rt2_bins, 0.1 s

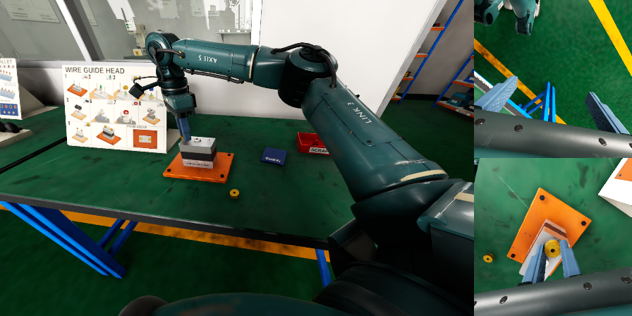R 548 -101 116, 0 -1 -100, 99 12 0, 23. L 264 387 240, 0 0 -100, 0 100 0, 110. Base. Head -28 37. Camera 106 -41 344, 71 -37 -60, -47 -88 0

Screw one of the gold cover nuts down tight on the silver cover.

0 128 128 128 128 128 82 255 128 128 128 128 128 128 0 128 128 128 128 128
